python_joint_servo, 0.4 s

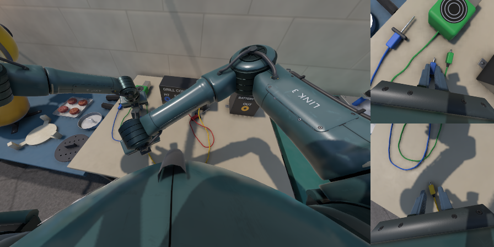R joints 91 -7 -110 103 -119 70 -85, 355 138 50, 38 18 -91, 42 -91 -1, 30. L joints 96 29 -126 82 -107 50 -102, 600 205 19, 41 9 -91, 23 -97 0, 13. Torso joints 417. Base. Head -4 52. Camera 105 -6 488, 62 -5 -79, -7 -100 0
right.servo_j([1.597, -0.131, -1.922, 1.789, -2.085, 1.214, -1.487])
right.gripper.move(0.030)
left.servo_j([1.682, 0.508, -2.196, 1.436, -1.869, 0.871, -1.778])
left.gripper.move(0.013)
torso.move(0.417)
base.move(0.000, 0.000, 0.000)
head.move(-0.074, 0.904)

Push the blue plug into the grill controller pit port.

right.servo_j([1.595, -0.131, -1.925, 1.789, -2.088, 1.209, -1.493])
left.servo_j([1.758, 0.498, -2.156, 1.536, -1.833, 0.909, -1.864])
left.gripper.move(0.000)
